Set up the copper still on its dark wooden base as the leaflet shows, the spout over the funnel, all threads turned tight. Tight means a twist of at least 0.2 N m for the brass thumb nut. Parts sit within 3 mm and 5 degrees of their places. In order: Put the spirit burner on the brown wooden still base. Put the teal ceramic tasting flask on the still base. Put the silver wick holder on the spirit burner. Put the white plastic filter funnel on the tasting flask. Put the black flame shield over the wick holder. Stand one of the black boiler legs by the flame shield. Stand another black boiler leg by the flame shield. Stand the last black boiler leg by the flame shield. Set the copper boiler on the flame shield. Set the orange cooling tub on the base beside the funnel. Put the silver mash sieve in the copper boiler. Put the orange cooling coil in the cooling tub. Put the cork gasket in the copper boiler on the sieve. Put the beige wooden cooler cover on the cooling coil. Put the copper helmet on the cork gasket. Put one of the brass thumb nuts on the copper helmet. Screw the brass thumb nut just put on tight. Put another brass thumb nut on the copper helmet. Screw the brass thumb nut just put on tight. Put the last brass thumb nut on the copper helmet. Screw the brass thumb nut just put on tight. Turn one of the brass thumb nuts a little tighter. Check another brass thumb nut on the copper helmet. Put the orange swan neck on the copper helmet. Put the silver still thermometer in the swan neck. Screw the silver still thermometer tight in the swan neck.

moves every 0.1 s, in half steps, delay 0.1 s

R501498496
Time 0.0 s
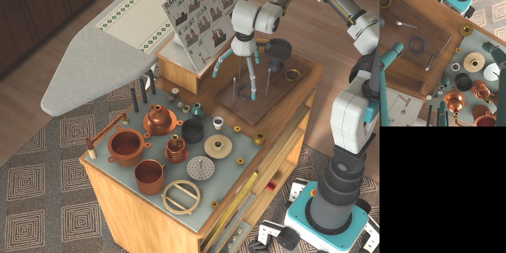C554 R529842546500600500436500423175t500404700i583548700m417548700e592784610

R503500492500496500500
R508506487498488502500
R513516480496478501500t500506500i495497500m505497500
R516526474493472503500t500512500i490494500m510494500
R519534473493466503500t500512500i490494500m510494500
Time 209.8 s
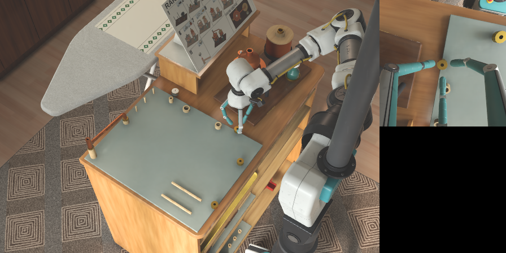C554 R525889528500600500417499445037t500475699i522512699m478513699e611786544

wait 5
R500498498
hold
hold
R500514498502500500500
R500530498
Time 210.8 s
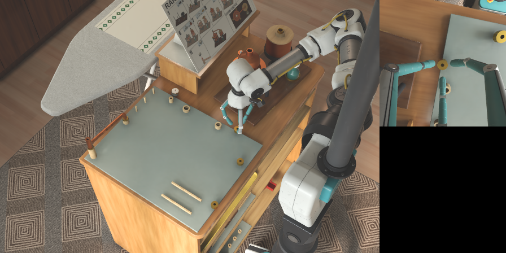C554 R525889529499600500417499445037t500475699i522512699m478513699e611786544

R502540498
R500538498
R500526498
R500514498
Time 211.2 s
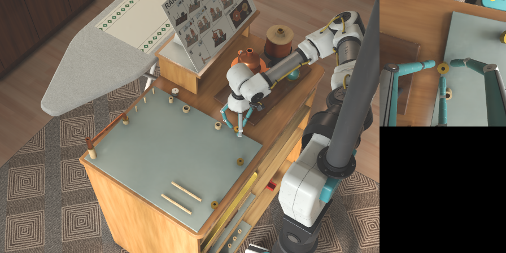C554 R526895529500600500417500445037t500475699i522512699m478513699e609789544

hold
Rt500502500i498499500m502499500
Rt500507500i493496500m507496500
Rt500511500i490495500m510494500
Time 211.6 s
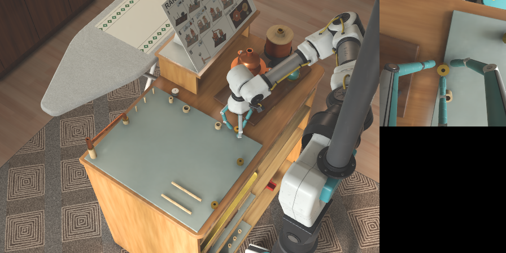C554 R525896529499600500417500445032t500478699i519511699m480511699e609789544

Rt500500501i499500500m501499500
Rt500504499i494497498m506497498
Rt500509497i488493495m512493495
Rt500515495i482490493m518490493
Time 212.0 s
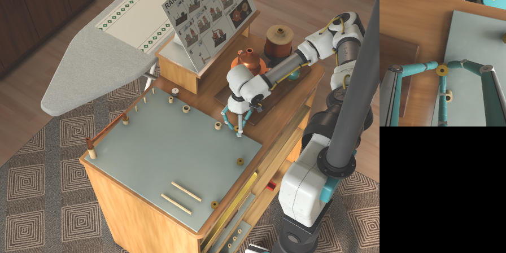C554 R525896529499600500417500445021t500483699i514508699m485508699e609789544

hold
Rt500512496i484491494
Rm517490494
hold
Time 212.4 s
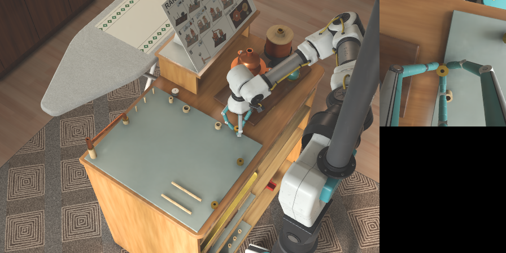C554 R526896529499600500417500445020t500484698i514508698m485509699e609789544

hold
R501478496e500484502
R501456496e510478502
R500420498e520466501
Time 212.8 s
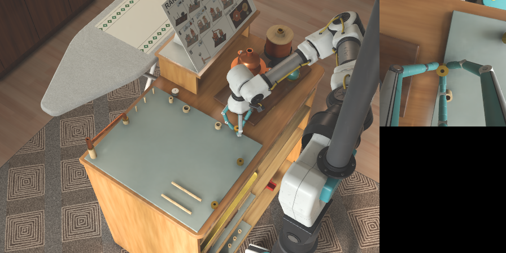C554 R525894529499600500417500445020t500484698i514508698m485508699e610788544

R500392498500498498500e522460502
R497370508500492498500
R490360521500482498500
R483364544500468498500t500511497i483492494
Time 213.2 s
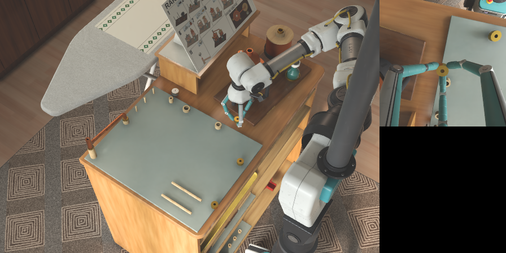C554 R525876530500600501419500442020t500484698i514508698m486508699e613781545

R475370563500454500500
R468380580500442500500
R465386589500434500500
R466390596500428498500m518490493
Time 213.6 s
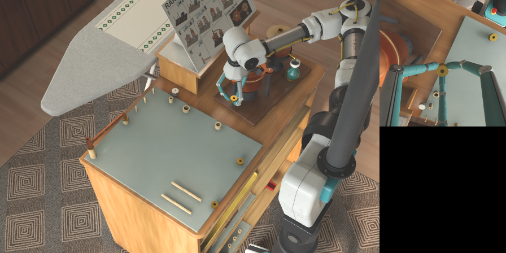C554 R521857542499600500438500422020t500484698i513508698m485508699e612775545

R469394600500426498500e472468508
R482400607500424500500e481468505
R495406613500422500500e485470504
R517418618500422500500e498476502
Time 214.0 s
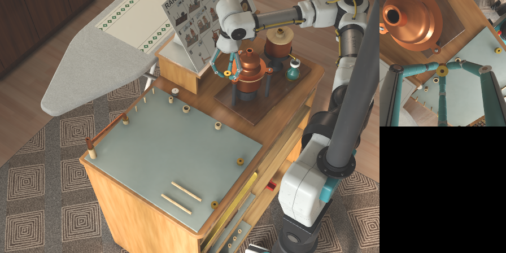C554 R517842558500600500473500404020t500484699i513508698m485508699e608770546

R534430621502422500500
R552444624502424500500
R563458622502426500500
R565490610502432500500m519491493
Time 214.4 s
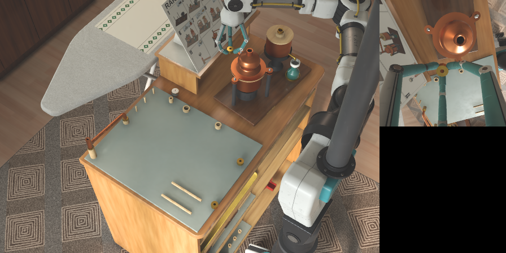C554 R523833578499600499514499401020t500484699i513508698m485508699e609768546

R557526595502442500500
R540562563502460500500
R525580535
R510576512e504518499
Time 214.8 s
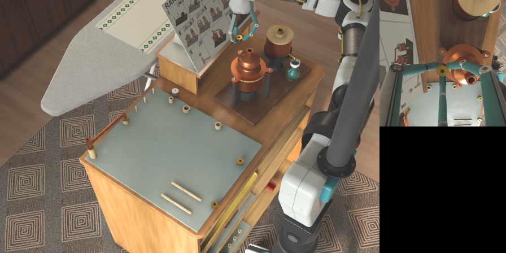C554 R530840591499600499539499408019t500484698i513508698m485508699e611770546

R504562501e500514500
R501538496e500506500
R501518496
hold
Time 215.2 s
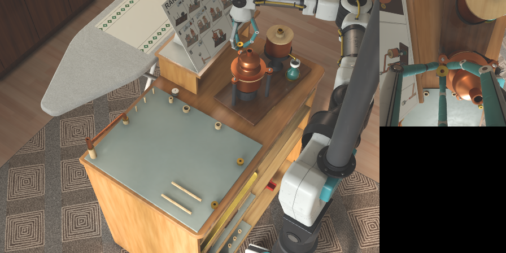C554 R530848591499600500540500408019t500484698i513508698m485508699e611772546

hold
hold
R504506501
R509514506500500502500
R513520508
